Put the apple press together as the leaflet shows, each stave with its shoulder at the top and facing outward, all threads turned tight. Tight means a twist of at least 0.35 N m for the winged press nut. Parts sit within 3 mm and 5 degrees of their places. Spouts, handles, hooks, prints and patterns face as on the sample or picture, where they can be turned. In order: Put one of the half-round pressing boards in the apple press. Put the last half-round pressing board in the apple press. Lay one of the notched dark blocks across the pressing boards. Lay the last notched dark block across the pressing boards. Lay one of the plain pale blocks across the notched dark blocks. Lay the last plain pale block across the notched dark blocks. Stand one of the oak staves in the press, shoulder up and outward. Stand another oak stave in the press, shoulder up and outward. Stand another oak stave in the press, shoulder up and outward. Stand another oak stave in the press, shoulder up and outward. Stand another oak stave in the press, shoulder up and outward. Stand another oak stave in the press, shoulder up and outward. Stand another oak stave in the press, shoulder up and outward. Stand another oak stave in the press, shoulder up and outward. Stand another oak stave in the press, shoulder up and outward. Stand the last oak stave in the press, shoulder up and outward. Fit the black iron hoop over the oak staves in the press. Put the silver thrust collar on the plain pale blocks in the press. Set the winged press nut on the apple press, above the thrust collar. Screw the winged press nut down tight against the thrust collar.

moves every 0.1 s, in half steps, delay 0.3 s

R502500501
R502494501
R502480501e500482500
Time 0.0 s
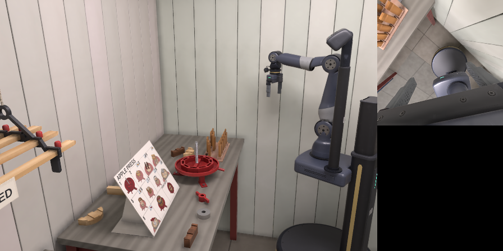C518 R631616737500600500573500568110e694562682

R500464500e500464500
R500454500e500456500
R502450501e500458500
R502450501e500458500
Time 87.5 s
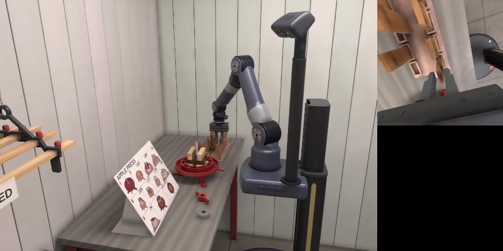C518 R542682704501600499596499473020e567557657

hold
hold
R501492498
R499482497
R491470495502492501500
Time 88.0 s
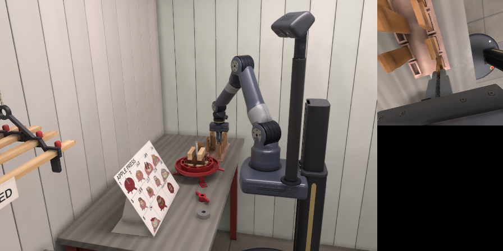C518 R542682704501600499596499473005e567557657

R482462491502480501500
R465462485500462500500
R447468481500446500500
R436476477500436500500
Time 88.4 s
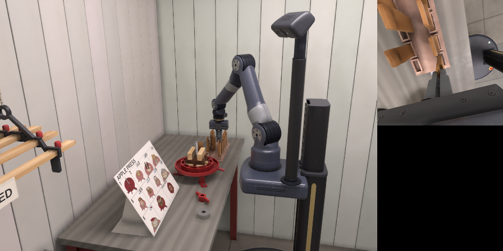C518 R541677704501600500597499478005e568555655

R429476474500428500500
R429478474498426499500
R429478474500426500500
R430478475499428502500
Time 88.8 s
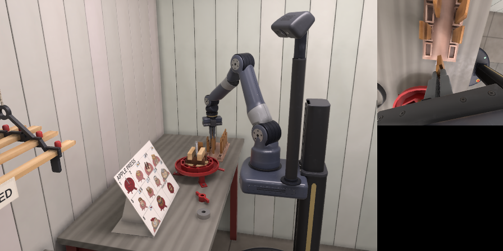C518 R529670700501600500598499520005e566554649

R431476473499426502500
R437478469500426500500
R445478459500426500500
R462480446500428500500
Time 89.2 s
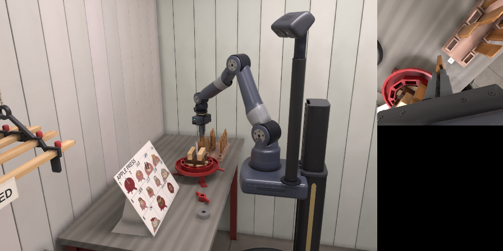C518 R514665695500600500573500569005e560554646

R475480434500428500500
R481480425500426500500
R484480426500428500500
R487488436500438500500
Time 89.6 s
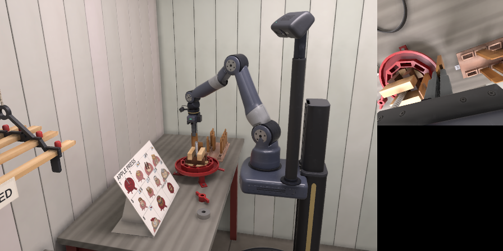C518 R504661685500600500525500597005e557554642

R489498447498450499500
R496504464498468499500
R499508480500484500500
hold
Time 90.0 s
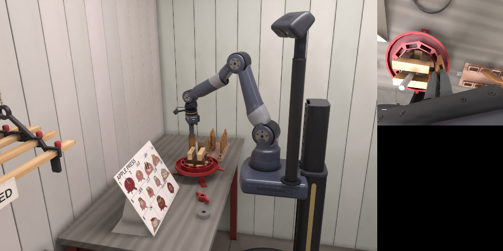C518 R500657671500600501476500597005e559551634

R499504497
R501502498
hold
hold
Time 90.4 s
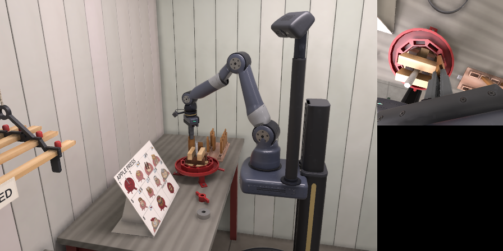C518 R500658667500600500465500594005e559550632

hold
R501502498
R500506500
R500510500
R498512499
R499512497
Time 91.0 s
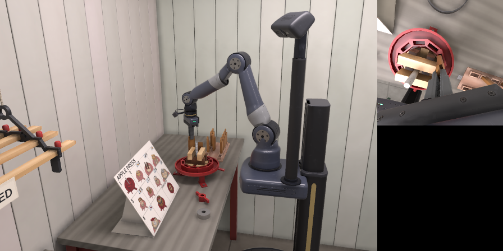C518 R500659667500600500465500594005e559551632

R501512498
R501512498
R501512498
R501512498
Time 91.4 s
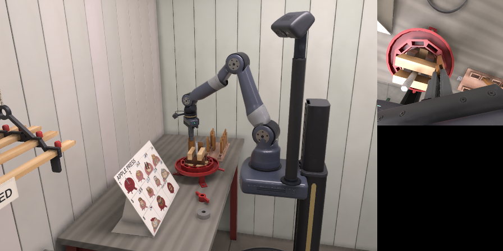C518 R500661668501600500465500594005e557551633

R499510497
R499510497
R501512498
R501512498
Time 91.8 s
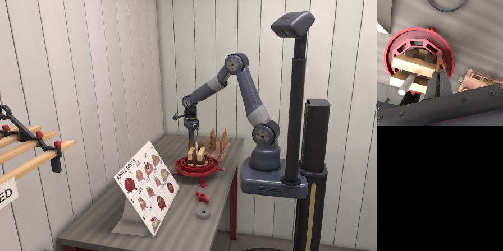C518 R500664668501600500465500594005e556552634

R501512498
R499512497
R499512497
R501508498
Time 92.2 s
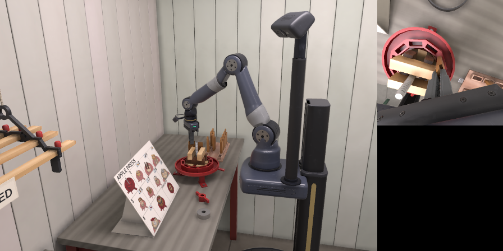C518 R500666668500600500465500594005e555553635

hold
hold
R501502498500500500515
hold
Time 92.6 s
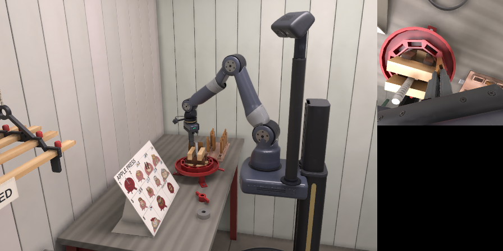C518 R500668668501600500465500594005e554553635

hold
R499500496
hold
hold
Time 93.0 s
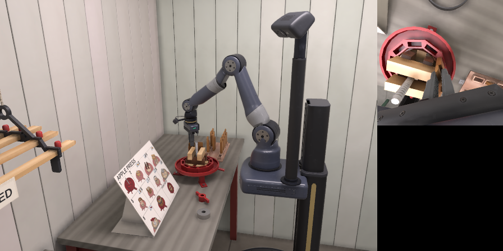C518 R500669668500600500465500594014e554553635

R501494498
R501486498
R502474501500502500500
R503462503500506500500
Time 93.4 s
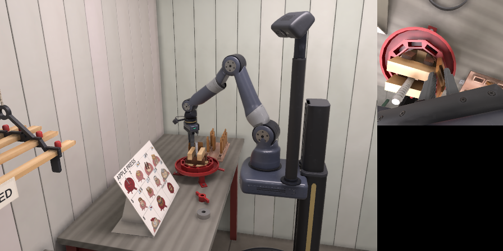C518 R500669667500600500465500594020e554553635

R509462516500520500500
R516476533500540500500
R523496549500556500500
R528508557500566500500
